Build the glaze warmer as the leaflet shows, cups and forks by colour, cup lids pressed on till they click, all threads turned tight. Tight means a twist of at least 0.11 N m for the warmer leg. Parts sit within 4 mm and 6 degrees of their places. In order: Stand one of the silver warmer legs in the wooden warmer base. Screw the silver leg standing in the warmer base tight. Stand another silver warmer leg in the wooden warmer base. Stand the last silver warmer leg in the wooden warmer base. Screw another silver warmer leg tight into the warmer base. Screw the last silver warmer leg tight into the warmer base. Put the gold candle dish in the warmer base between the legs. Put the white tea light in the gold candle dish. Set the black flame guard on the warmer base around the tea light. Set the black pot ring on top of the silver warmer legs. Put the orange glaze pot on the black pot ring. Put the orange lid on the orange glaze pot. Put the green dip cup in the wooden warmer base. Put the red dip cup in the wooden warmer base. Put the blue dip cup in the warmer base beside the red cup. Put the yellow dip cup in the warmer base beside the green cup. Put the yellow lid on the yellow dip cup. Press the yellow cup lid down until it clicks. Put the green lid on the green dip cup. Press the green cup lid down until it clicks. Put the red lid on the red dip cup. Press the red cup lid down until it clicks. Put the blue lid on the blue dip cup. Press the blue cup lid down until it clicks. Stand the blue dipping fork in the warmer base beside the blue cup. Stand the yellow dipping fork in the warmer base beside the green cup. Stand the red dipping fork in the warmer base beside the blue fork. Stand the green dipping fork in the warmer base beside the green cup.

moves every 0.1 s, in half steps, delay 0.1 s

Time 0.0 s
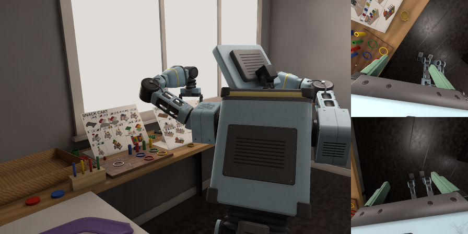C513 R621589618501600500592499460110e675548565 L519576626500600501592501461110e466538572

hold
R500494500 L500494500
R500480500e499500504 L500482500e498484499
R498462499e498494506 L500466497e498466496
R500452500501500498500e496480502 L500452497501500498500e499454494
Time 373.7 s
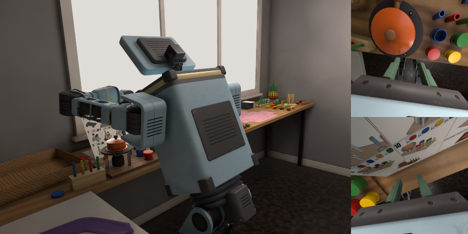C513 R505622662500600500587500550040e581556653 L431601583500600501577499564050e386543521

L421502426499488501500
L422500429499488501500e480504399
L422500429500488500504e489504398
L422500429500488500500e496506400
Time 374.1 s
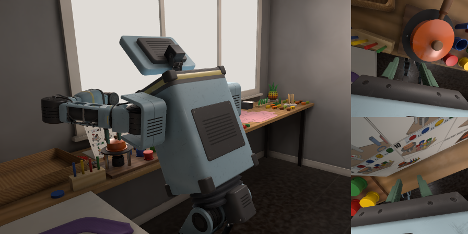C513 R505622662500600500587500550040e581557653 L414602567500600500571500571055e380545498

L420500427500488500503e503506401
L420500427500488500500
L420500427499488501500
L420500427499488501500
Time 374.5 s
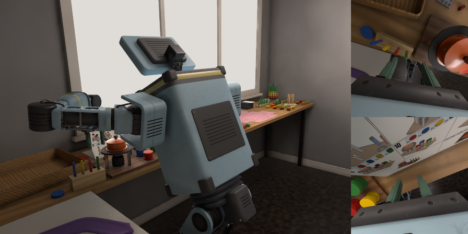C513 R505622662500600500587500550040e581556653 L397602551500600501564499577062e380547475

L422500429500488500505
L420504427500488500500
L422510429499488501503
L425526434499486501500
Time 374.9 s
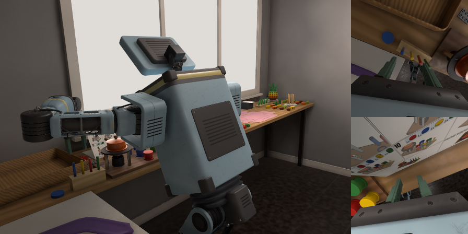C513 R505622662500600500587500550040e581556653 L379602534500600501556499583067e385550457

L430544440500484500503
L443566449500484500500
L456584462500484500503
L472594477500486500500
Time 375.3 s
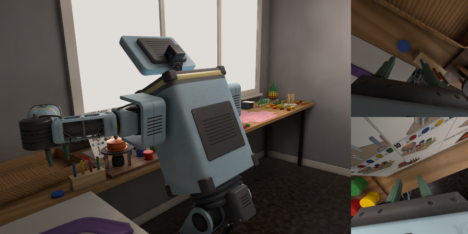C513 R505622662500600500587500550040e581556653 L364611521500600500547500588073e389554448

L486592489500488500500e496512507
L496574496500490500500e496508507
L497548500500494503500e496504507
L501526499
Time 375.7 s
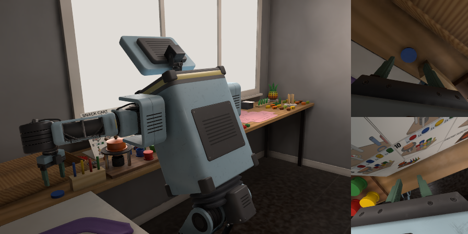C513 R505622663500600500587500550040e581557653 L360630517500600500538500592076e389557448

hold
hold
hold
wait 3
L500514500
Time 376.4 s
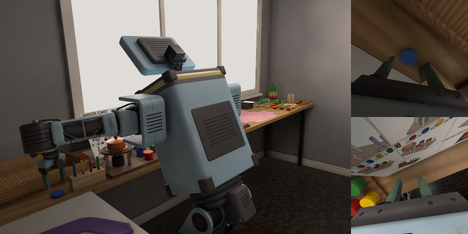C513 R505622662500600500587500550040e581557653 L360634517500600500538500593076e389557449

L501530499501498499500
L504542498
L504546498
L501538499
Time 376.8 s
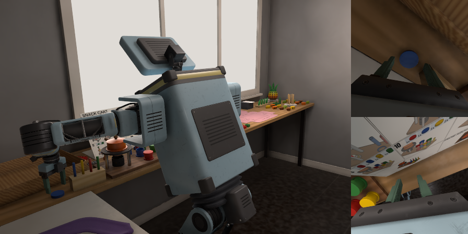C513 R505622662500600500587500550040e581557653 L360639516500600500537500593076e388558449

L500528500
L500514500
hold
hold
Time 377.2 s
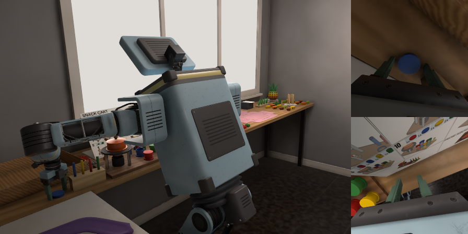C513 R505622662500600500587500550040e581557653 L361646516500600500537500593076e387560451

hold
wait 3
L500500500499500499477
hold
L499500501500500500500
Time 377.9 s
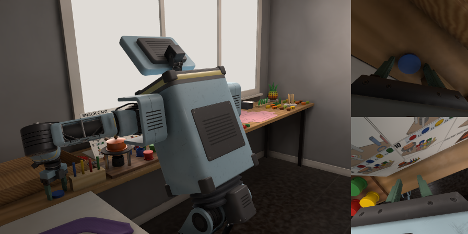C513 R505622662500600500587500550040e581557653 L361645516500600500537500593076e387560451

hold
L500500500
hold
L500500500500500500496
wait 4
L500480500500502500500
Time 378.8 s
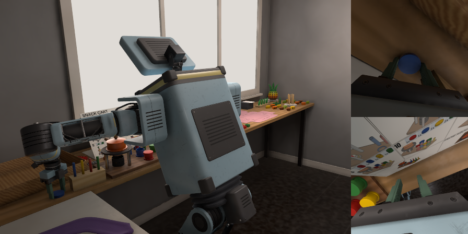C513 R505622662500600500587500550040e581557653 L361645516500600500537500593056e387560451

L500456500500504500500
L500428500500506500500
L500408497500508500500
L501396499500508500500
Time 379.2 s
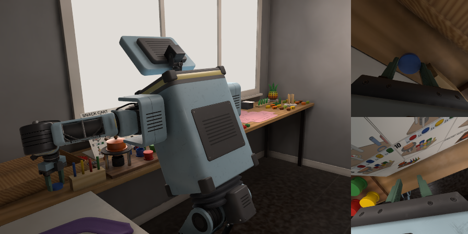C513 R505622662500600500587500550040e581557653 L360634516500600500540500592056e389558449

L504394501500510500500
L512394508497512500500
L522400518497512500500
L541412533500512500500e488476519
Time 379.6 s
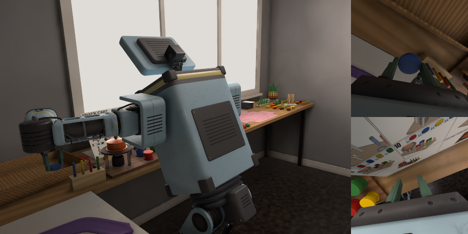C513 R505622662500600500587500550040e581557653 L362610518500600500547500588056e390554446

L556428545500512500500e485474527
L570448555500512500500
L578468563499512499500
L583486567499512499500
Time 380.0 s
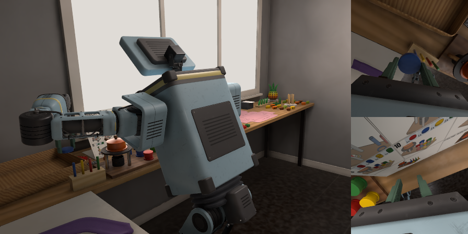C513 R505622662500600500587500550040e581557653 L376596528500600500555500584056e387550451

L583498567501510499500
L583500567501508499500e479482569
L583500570501510499500e481478581
L580500573500510500500e484478592
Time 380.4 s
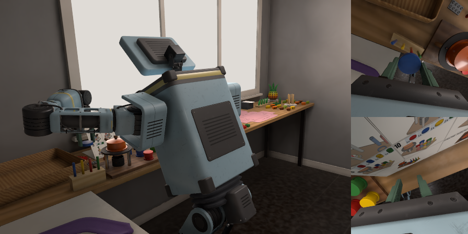C513 R504622662500600500587500550040e581557653 L394595544500600500561500579056e382546466

L576500574500510500500
L570498580501510499500
L568502583501510499500
L563500587500510500500e510488611
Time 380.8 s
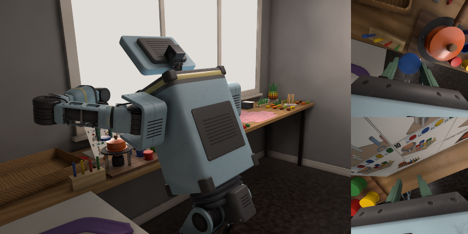C513 R505622662500600500587500550040e581556653 L410595561500600500567500574056e380542487

L558500590500508500500e519486608
L555500593501508499500e526490604
L551500595501510499500e534494604
L548502595500510500500e540500601
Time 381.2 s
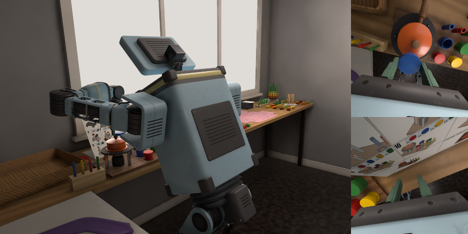C513 R505622663500600500587500550040e581556653 L423595581500600500572500569056e384540512

L545500598501510501500e547500596
L545508598503510500500e551504589
L544518596501512499500e555512585
L541538588501512499500e555522576
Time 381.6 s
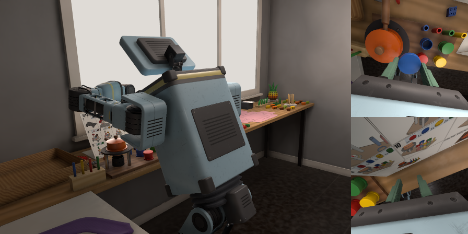C513 R505622662500600500587500550040e581557653 L433596603500600500577500563056e394540533

L536558578501512501500
L524574559501512501500
L515584536503512500500
L505574518503508500500
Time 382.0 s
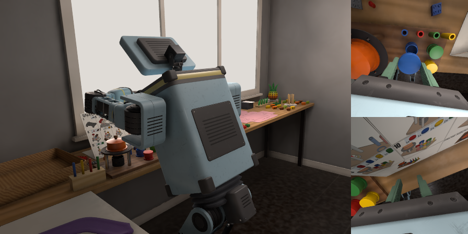C513 R505622663500600500587500550040e581557653 L440610618500600499583500556056e405547549

L500550506500504500500
L499524501500502500500
L500510500
hold
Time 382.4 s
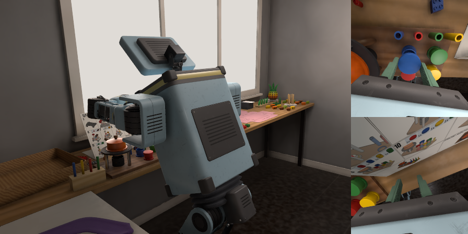C513 R505622662500600500587500550040e581557653 L441619619500600500585500553056e407554551

hold
hold
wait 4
L500518500
L499536499
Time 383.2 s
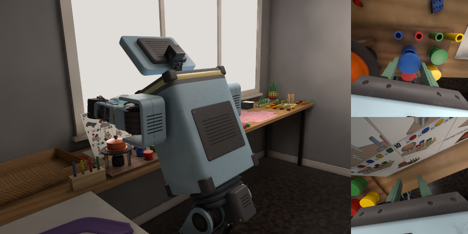C513 R505622662500600500587500550040e581557653 L441619619500600500585500553056e407554551

L499546499e501518501
L499542501
L501532501
L501522501
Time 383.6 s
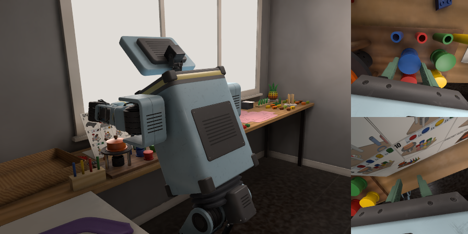C513 R505622662500600500587500550040e581557653 L440629619500600500585500553056e408558551

L500520500
L500518500
L501512499
hold
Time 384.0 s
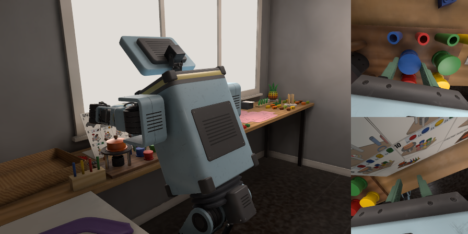C513 R505622662500600500587500550040e581557653 L441632619500600500585500553056e408561551

hold
L500502500500502500510
hold
L500500500500500500500
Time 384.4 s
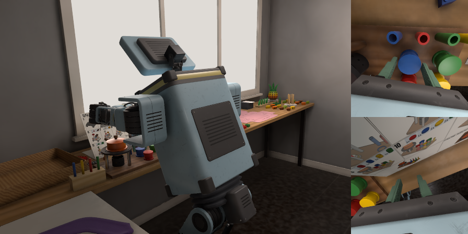C513 R505622662500600500587500550040e581557653 L441633619500600500585500552066e408561551

hold
hold
L500492500
L499484501
L500480500
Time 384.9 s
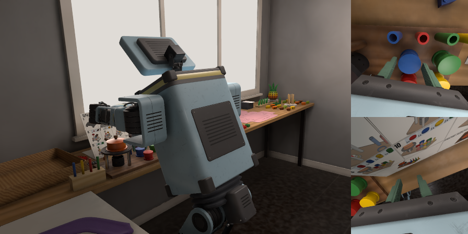C513 R505622662500600500587500550040e581557653 L441632619500600500585500553066e408561551

L499484499
L500490500
hold
L500500500
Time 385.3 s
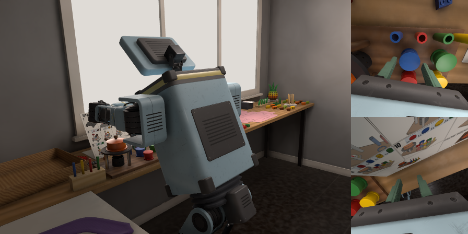C513 R505622662500600500587500550040e581557653 L441629619500600500585500553066e408559551

L500502500500500500476
hold
L500500500
hold
